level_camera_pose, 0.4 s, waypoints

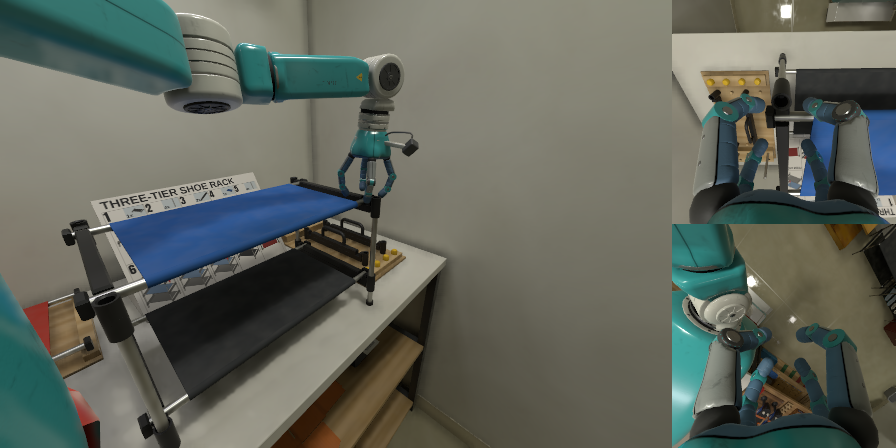R 117 -271 -416, 13 98 -14, -68 -1 -73, 40, tips 0 -27 123, 27 0 123, 0 27 123, -27 0 123. L 63 148 529, -7 100 6, 3 6 -100, 59, tips 0 36 123, 36 0 123, 0 -37 123, -39 0 124. Base. Head 43 23. Camera 439, 0 39 92, 100 0 0
R529432146513598486432499427040t500500500i500500500m500500500r500500500 L516537382493600506503506400059t500500500i500500500m500500500r500500500 B500500500 E500500

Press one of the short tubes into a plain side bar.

L506526384492599507503507400060t500499500r504500499 E499500
